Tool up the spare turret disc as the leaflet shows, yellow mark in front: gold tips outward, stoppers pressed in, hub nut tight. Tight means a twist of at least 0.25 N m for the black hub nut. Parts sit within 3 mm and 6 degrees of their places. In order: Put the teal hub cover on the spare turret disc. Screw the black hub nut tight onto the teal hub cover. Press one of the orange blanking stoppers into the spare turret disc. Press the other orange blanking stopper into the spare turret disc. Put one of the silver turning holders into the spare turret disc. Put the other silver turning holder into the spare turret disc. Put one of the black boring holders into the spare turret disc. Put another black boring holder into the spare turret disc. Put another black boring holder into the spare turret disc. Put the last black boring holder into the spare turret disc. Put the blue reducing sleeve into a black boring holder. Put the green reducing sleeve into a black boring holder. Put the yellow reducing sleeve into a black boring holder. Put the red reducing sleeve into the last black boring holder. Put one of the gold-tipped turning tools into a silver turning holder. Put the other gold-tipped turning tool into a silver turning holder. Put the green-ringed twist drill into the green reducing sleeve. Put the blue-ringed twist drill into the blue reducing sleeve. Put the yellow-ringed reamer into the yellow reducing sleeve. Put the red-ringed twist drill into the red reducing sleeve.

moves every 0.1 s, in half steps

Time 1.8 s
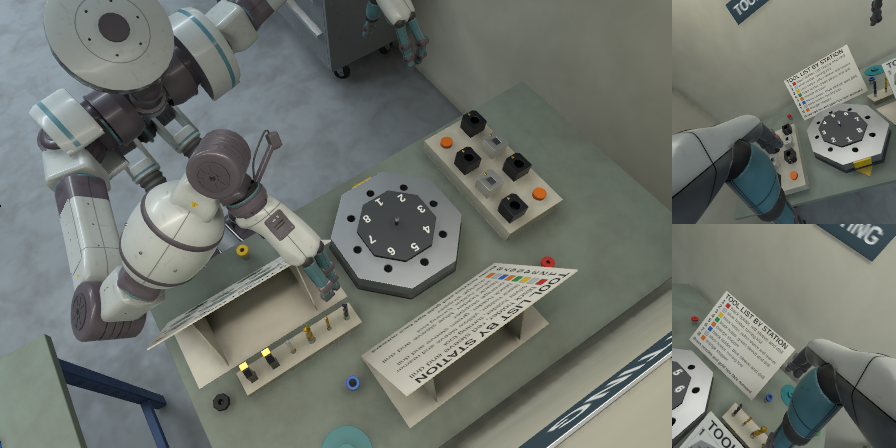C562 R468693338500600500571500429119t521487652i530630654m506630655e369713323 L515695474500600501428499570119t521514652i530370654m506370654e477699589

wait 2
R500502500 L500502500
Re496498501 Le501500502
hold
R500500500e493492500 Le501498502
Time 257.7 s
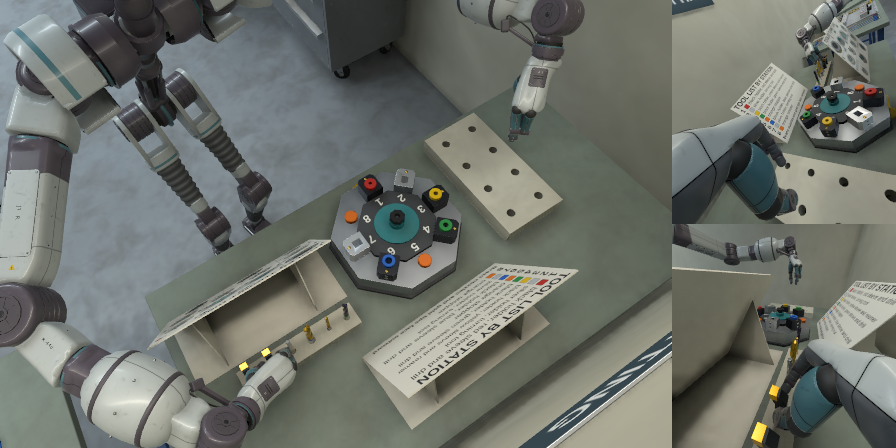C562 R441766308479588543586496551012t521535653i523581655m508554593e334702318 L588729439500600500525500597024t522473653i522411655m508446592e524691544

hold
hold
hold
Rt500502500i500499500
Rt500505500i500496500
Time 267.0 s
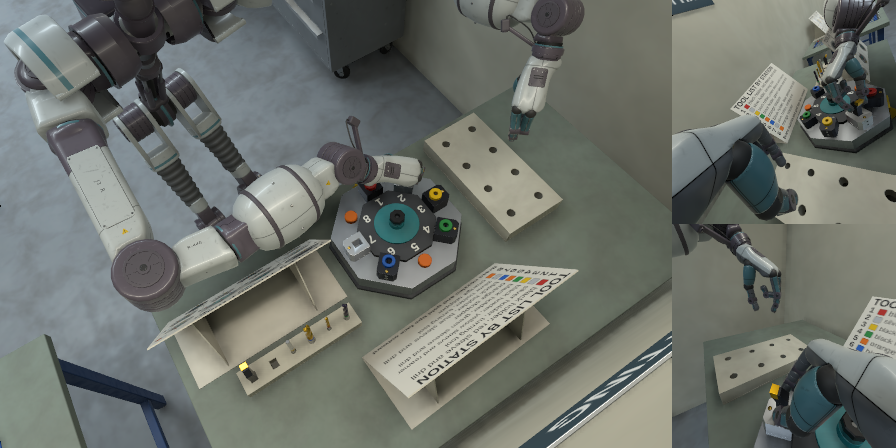C562 R522751423517587547596496472010t522537653i524579655m509555582e397694333 L588729439500600500525500597024t522473653i522411655m508446592e524691544

R500464500t500499500
R499444498m500501505e501460494
R497434495501502502500i500501500m500500503e500450493
R493440483502508506500t500499500m499500503e496452491
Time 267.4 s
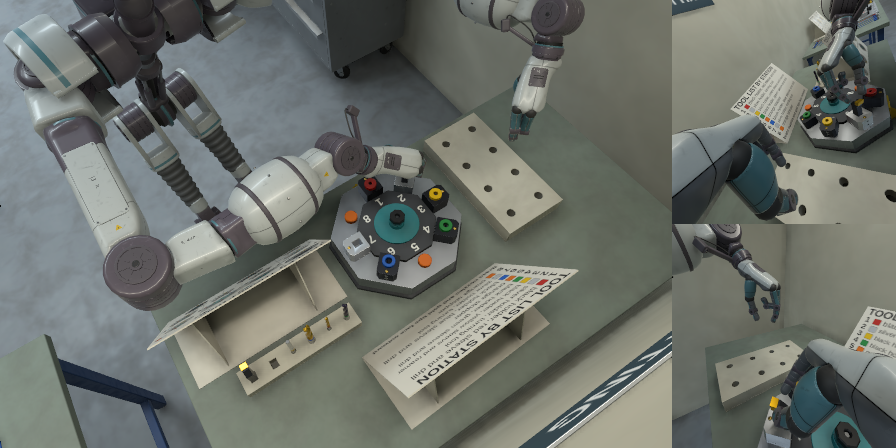C562 R522740422517587547596497471011t522536653i523580655m509555589e397687332 L588728439500600500525500597024t522473653i522411655m508446592e524691544

R489460466499512510500m499500502
R484480443500520514500m500500502
R476496429501526519500m500500502
R473504420500530522500e472474483
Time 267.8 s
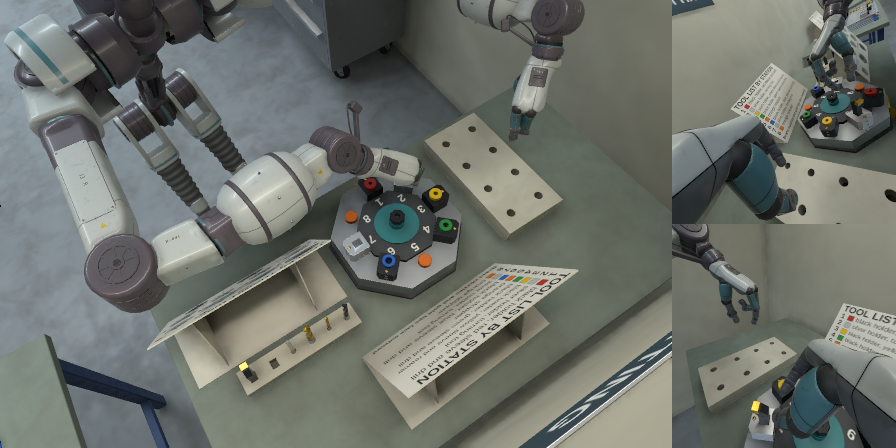C562 R519735411515588545590506458013t522535653i523581655m509555591e393681329 L588729439500600500525500597024t522473653i522411655m508446592e524691544

R475504416500530522500m500499502e476468485
R475506416498530523500e477470487
R472508415498532523500e481476489
R474504414498532523500e482474491
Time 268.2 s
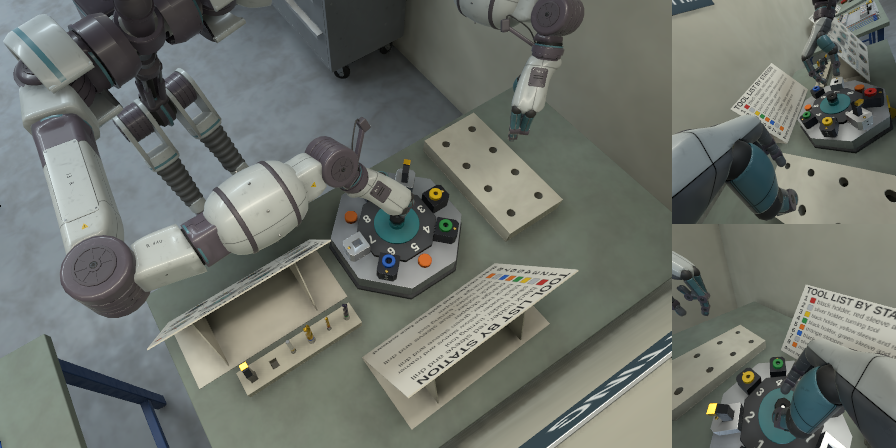C562 R513736393511590542576520439012t522535653i523581655m509554593e387675325 L588728439500600500525500597024t522473653i522411655m508446592e524691544

R474506414498532523500e486478493
R473502417497532521500e487476495
R469508417496532522500e487480495
R467506419496532522500e487478495
